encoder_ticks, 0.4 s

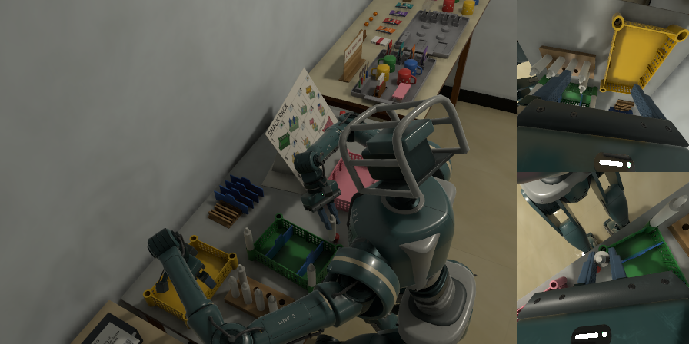R joints 76 31 -71 125 -65 92 -62, 232 -42 161, -48 20 -85, 38 92 0, 23. L joints 101 61 -91 89 -71 93 -65, 478 316 197, -3 -26 -97, 100 -8 -1, 110. Torso joints 262. Base. Camera -150 789 1291, 43 -57 -70, -85 -52 -10
2914,2399,1236,3467,1307,3096,1347,23,3201,2747,1012,3062,1243,3107,1310,110,262,0,0,2048

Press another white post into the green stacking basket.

2909,2414,1238,3476,1312,3104,1331,0,3201,2747,1012,3062,1243,3108,1311,110,262,0,0,2048
